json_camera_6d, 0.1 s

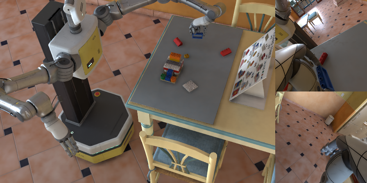R -310 227 1548, 7 62 78, 64 57 -51, 104, tips 9 -10 133, 25 112 135, 7 113 135, -11 113 131. L 381 -370 2206, 7 63 78, 99 7 -15, 38, tips 12 -13 134, 17 -86 135, 7 -48 69, -11 -45 61. Base. Camera 1608, -7 -62 -78
{"right": {"position": [-0.310, 0.227, 1.548], "rotation": [0.763, -0.536, 0.360, 0.642, 0.568, -0.515], "gripper": 0.104, "thumb": [0.009, -0.010, 0.133], "index": [0.025, 0.112, 0.135], "middle": [0.007, 0.113, 0.135], "ring": [-0.011, 0.113, 0.131]}, "left": {"position": [0.381, -0.370, 2.206], "rotation": [0.153, -0.777, 0.611, 0.985, 0.074, -0.153], "gripper": 0.038, "thumb": [0.012, -0.013, 0.134], "index": [0.017, -0.086, 0.135], "middle": [0.007, -0.048, 0.069], "ring": [-0.011, -0.045, 0.061]}, "base": [0.000, 0.000, 0.000]}

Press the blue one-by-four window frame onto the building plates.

{"right": {"position": [-0.310, 0.227, 1.548], "rotation": [0.763, -0.536, 0.360, 0.642, 0.568, -0.515], "gripper": 0.104, "thumb": [0.009, -0.010, 0.133], "index": [0.025, 0.112, 0.135], "middle": [0.007, 0.113, 0.135], "ring": [-0.011, 0.113, 0.131]}, "left": {"position": [0.381, -0.369, 2.206], "rotation": [0.153, -0.777, 0.610, 0.986, 0.075, -0.152], "gripper": 0.022, "thumb": [0.014, -0.046, 0.128], "index": [0.020, -0.054, 0.128], "middle": [0.007, -0.048, 0.068], "ring": [-0.011, -0.046, 0.061]}, "base": [0.000, 0.000, 0.000]}
